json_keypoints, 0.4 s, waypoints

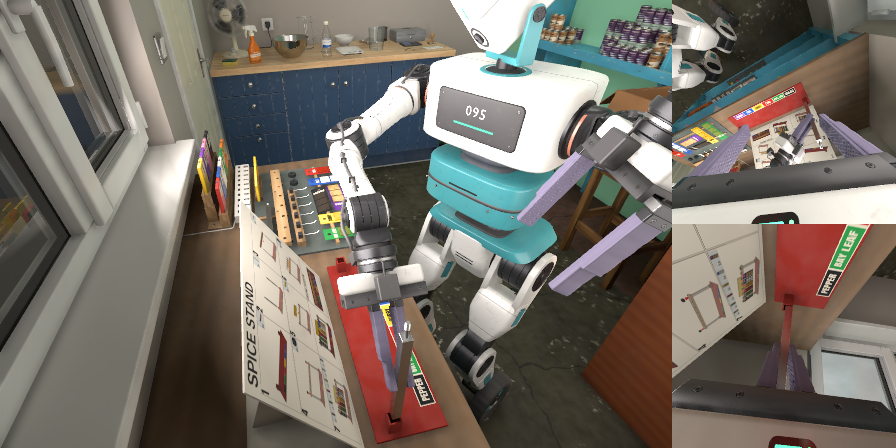R 587 236 150, 30 65 -70, -91 42 0, 15. L 390 292 345, 31 -29 -91, 70 71 0, 128. Base. Camera 826 418 664, -47 -65 -60, -80 60 -3
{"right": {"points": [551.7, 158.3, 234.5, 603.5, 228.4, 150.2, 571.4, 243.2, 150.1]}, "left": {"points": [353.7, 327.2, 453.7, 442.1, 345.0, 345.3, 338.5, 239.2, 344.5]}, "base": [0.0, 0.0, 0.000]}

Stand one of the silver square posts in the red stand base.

{"right": {"points": [556.3, 158.5, 231.6, 601.1, 231.7, 147.1, 583.0, 240.2, 147.2]}, "left": {"points": [353.7, 327.3, 453.6, 442.1, 345.1, 345.2, 338.5, 239.4, 344.4]}, "base": [-0.2, 0.0, 0.000]}
